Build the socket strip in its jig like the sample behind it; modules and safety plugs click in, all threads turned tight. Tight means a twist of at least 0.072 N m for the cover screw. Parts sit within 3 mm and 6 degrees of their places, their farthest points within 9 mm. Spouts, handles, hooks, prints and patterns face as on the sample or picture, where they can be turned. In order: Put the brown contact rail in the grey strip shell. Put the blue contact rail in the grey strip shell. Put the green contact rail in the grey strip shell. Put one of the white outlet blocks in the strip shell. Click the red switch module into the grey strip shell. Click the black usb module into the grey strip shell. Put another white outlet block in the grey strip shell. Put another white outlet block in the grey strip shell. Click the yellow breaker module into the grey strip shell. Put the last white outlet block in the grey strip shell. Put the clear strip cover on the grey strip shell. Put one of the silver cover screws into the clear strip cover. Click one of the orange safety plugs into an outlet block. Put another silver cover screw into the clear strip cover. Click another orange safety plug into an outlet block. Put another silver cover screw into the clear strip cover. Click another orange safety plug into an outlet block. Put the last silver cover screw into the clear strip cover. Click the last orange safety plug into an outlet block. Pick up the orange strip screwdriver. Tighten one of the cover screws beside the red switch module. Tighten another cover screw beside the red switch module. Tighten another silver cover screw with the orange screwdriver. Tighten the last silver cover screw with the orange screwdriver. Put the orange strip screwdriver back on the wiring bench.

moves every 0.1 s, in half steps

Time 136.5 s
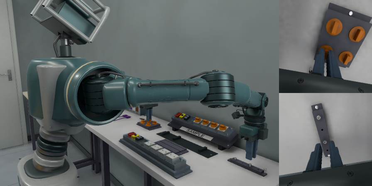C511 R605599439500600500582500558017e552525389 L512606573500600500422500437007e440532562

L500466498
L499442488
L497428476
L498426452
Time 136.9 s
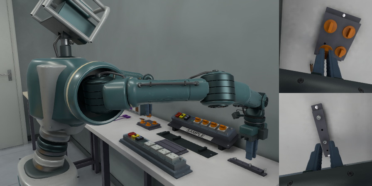C511 R605599439500600500582500558017e552525389 L512595571500600501423501437007e439527563

L497438428500502502500
L495460408
L494484398500502500500e507478495
L495498396498502500500
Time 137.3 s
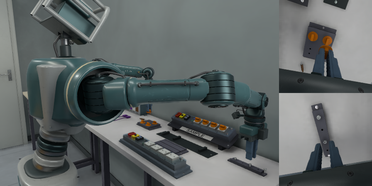C511 R605599439500600500582500558017e552525389 L512586553500600501422501438007e438521563

L495500396498502500500
L495502394500502500500
L495502394500502500500
L495500392500504500500
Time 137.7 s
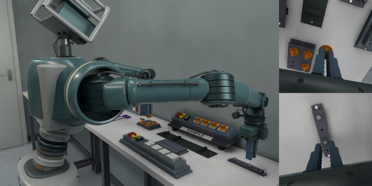C511 R605599439500600500582500558017e552525390 L512586530500600501421501439007e444519560

L497500394
L497500396
L495502396498502502500
L495502394
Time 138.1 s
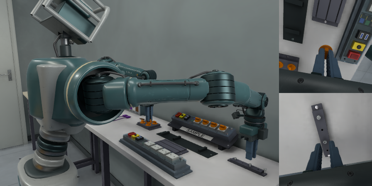C511 R605599439500600500582500558017e552525390 L511586508500600501420500440007e454519554

L495502392500502500500
L495500394500502500500
L495502396e552490443
L496508402498502500500e549498442
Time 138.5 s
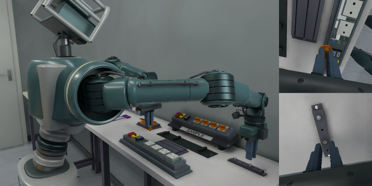C511 R605599439500600500582500558017e552525389 L511586485500600500419500441007e466518543

L498516414
L499524442
L498528470
L499518490
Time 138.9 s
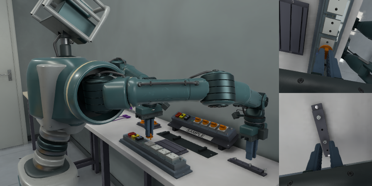C511 R605599439500600500582500558017e552525390 L511590472500600500419500442007e473520534

L500506498
hold
hold
L500510500
L502522500
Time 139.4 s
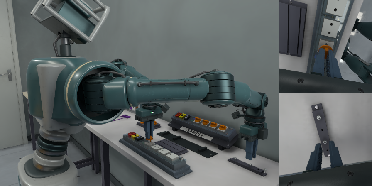C511 R605599439500600500582500558017e552525390 L511592471500600500419500442007e473521534

L502526500
L500522500
L500520500
L500520500
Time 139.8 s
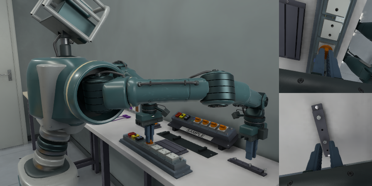C511 R605599439500600500582500558017e552525390 L511596471500600500419500442007e473523534

L500524500
L500532500
hold
L500530500
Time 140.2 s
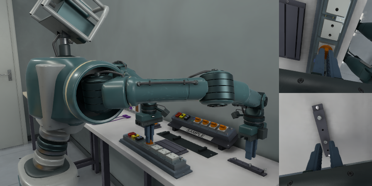C511 R604599439500600500582500558017e552525390 L511596471500600500419500442007e473524534

L500518500
L500506500
L500502500
L500502500500500500500
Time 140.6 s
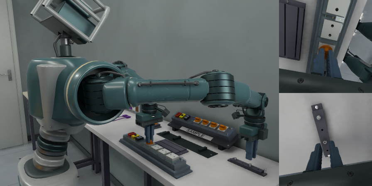C511 R605599439500600500582500558017e552525390 L511596471500600500419500442007e473524534

hold
hold
R500516498
R500530496500502500500
